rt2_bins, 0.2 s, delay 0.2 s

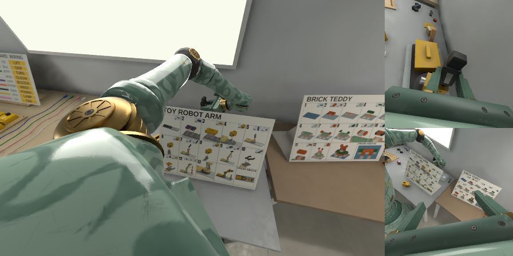R 480 -233 557, 22 82 -53, 91 3 42, 110. L 473 543 139, -36 80 -49, 84 51 21, 32. Base. Head 62 47. Camera 141 70 566, 33 60 -73, 88 -48 0

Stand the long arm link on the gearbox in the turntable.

0 128 128 128 128 128 128 0 128 128 122 128 128 128 255 128 128 128 128 128
